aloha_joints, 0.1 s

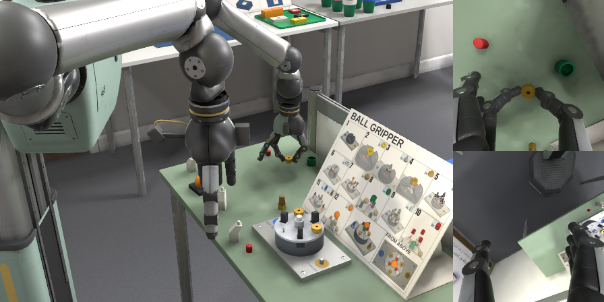R joints 151 61 -131 138 -81 29 69, 361 -301 396, 0 0 -100, 0 100 0, 126, tips 0 -75 145, 23 74 147, 0 74 147, -23 74 147. L joints 81 56 -120 70 -53 8 -87, 516 501 40, 0 -1 -100, 97 -26 0, 20, tips 0 19 145, 23 -84 142, 0 -18 146, -23 -84 142. Torso joints 810. Base. Camera 440 -1092 897, -6 88 -46, 100 5 -4
[1.419, 0.979, -2.101, 1.220, -0.917, 0.134, -1.527, 0.16, 0.000, 0.019, 0.145, 0.023, -0.084, 0.142, 0.000, -0.018, 0.146, -0.023, -0.084, 0.142, 2.641, 1.073, -2.281, 2.411, -1.421, 0.502, 1.201, 1.00, 0.000, -0.075, 0.145, 0.023, 0.074, 0.147, 0.000, 0.074, 0.147, -0.023, 0.074, 0.147, 0.810, 0.000, 0.000, 0.000]

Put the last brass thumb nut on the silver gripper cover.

[1.471, 0.993, -2.076, 1.382, -0.979, 0.055, -1.477, 0.04, 0.000, 0.011, 0.142, 0.023, -0.079, 0.145, 0.000, -0.005, 0.141, -0.023, -0.077, 0.145, 2.641, 1.074, -2.282, 2.410, -1.421, 0.502, 1.200, 1.00, 0.000, -0.075, 0.145, 0.023, 0.074, 0.147, 0.000, 0.074, 0.147, -0.023, 0.074, 0.147, 0.810, 0.000, 0.000, 0.000]
